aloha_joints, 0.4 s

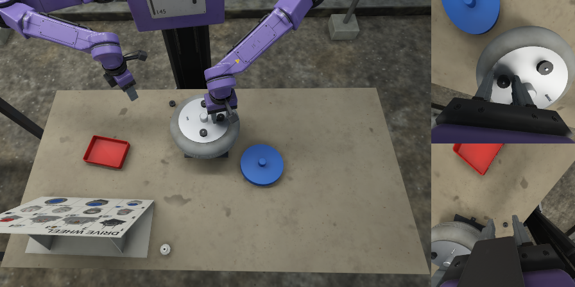R joints 114 62 70 130 -50 -101 154, 386 -197 200, 0 0 -100, -84 -55 0, 40. L joints 114 30 59 98 -47 -83 -90, 506 109 165, 0 0 -100, 12 -99 0, 40. Torso joints 730. Base. Camera 968 67 957, -42 1 -91, 11 99 -3
[1.989, 0.515, 1.031, 1.703, -0.815, -1.446, -1.579, 0.42, 1.983, 1.080, 1.220, 2.269, -0.871, -1.763, 2.685, 0.42, 0.730, 0.000, 0.000, 0.000]

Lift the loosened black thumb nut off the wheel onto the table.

[1.893, 0.556, 1.149, 1.705, -0.873, -1.544, -2.176, 0.00, 1.981, 1.078, 1.219, 2.269, -0.874, -1.761, 2.686, 0.42, 0.730, 0.000, 0.000, 0.000]
